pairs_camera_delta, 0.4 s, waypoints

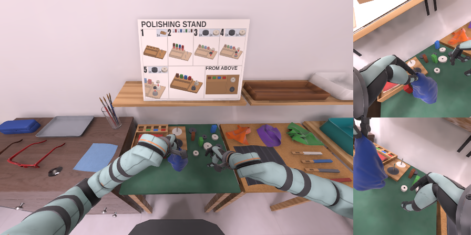R 143 194 543, -38 66 65, 0 -70 72, 23, tips 13 14 104, 12 64 105, 6 37 62. L 2 134 489, 34 68 66, 1 69 -72, 0, tips 13 -39 104, 13 -51 105, 6 -37 54. Base. Head 0 37. Camera 641, 0 -72 -69

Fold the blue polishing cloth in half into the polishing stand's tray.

R: grip=-1 thumb thumb_x=+0 thumb_y=+0 thumb_z=+0 index index_x=+0 index_y=+0 index_z=+0 middle middle_x=+0 middle_y=+0 middle_z=+0 | L: position x=+0 y=+0 z=+0 thumb thumb_x=+0 thumb_y=-3 thumb_z=-1 index index_x=+0 index_y=+4 index_z=-1 middle middle_x=+0 middle_y=+0 middle_z=+0 | base forward=+0 left=+0 turn_left=+0.0
